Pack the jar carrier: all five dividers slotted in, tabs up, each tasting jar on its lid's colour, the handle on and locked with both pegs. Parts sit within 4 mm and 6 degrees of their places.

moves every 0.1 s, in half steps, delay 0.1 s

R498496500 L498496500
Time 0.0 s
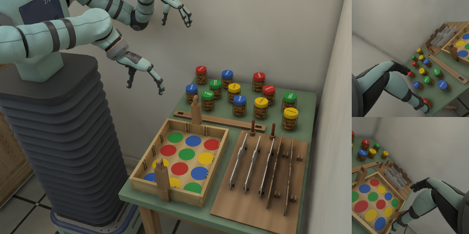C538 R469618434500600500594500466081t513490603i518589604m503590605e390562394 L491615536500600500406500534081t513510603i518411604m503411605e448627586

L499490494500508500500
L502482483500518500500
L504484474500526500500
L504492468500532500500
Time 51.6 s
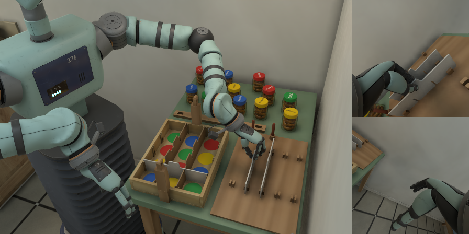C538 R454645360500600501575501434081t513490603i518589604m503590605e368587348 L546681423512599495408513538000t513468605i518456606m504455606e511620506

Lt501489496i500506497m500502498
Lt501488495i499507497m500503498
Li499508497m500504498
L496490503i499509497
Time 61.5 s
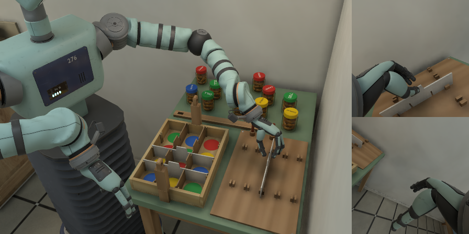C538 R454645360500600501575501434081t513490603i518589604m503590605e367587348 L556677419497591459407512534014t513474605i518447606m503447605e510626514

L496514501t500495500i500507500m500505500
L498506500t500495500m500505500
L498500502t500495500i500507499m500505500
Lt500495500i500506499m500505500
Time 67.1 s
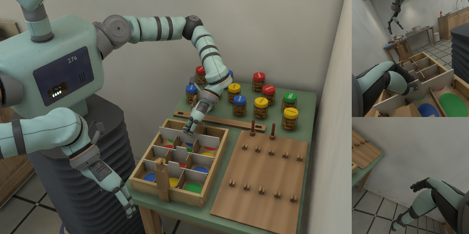C538 R454645360499600501575501434081t513490603i518589604m503590605e368587348 L495676452455589501526512596000t512467604i518457606m503455605e504622541

hold
hold
hold
L498512500
L498524500
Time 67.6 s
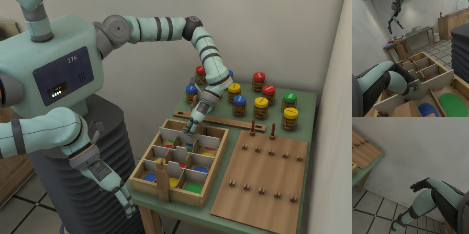C538 R454645360500600500575501434081t513490603i518589604m503590605e368587348 L495676452454589502526512596000t512467604i518457606m503455605e504623541

L498522502
L498516502t502492498i499507498m501502499
L496508501t501497499i500502499m500501499
Lt500501500i500499500m500499500
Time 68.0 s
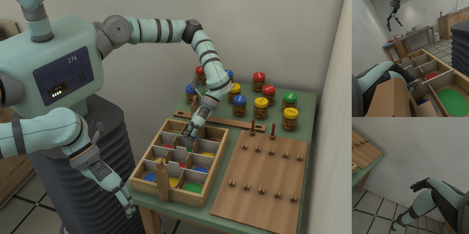C538 R454645360500600500575501434081t513490603i518589604m503590605e368587348 L496681452454589502526512596000t512468604i518457606m503455605e504626540

L496500501i500497500
R498498500 Lt500501499m500497500
L498498500t500501499i500493501m500497500
Lt500505500i500490500m500493500
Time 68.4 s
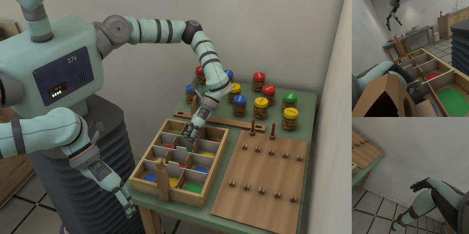C538 R454645360500600500575501434081t513490603i518589604m503590605e368587348 L495682452455589502526512596002t512470605i518457606m503454605e504627540

Lt500506500i500486500
Lt500503500i500493498
L498494502i500497499
L507468503502498498500t501499500i500501500
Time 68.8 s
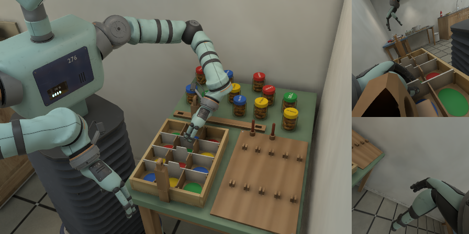C538 R454645360500600500575501434081t513490603i518589604m503590605e368587348 L496682452455589502526512596016t512475604i518446606m503448605e504627540

L519440505501494496500t501502500i500498500m500497500
L549436511503484493500t500508500i500492500m500491500
L577450518506476489500t500513500i500487500m500486500
L593464521506472487500t500517500i500484500m500484500
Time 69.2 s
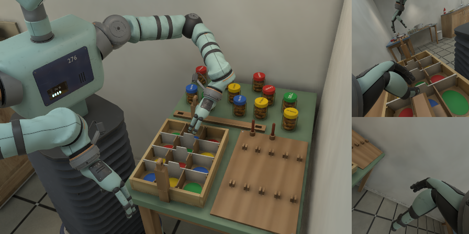C538 R454645360500600501575501434081t513490603i518589604m503590605e368587348 L502672454457590500520509597021t513477604i518444605m503444605e504620543

L598474523506470487500t500516500i500484500m500484500e501464506
L600482522507468484500e502474500
L600488522507468484500t500506500i500495500e502486498
L600492522507468484500
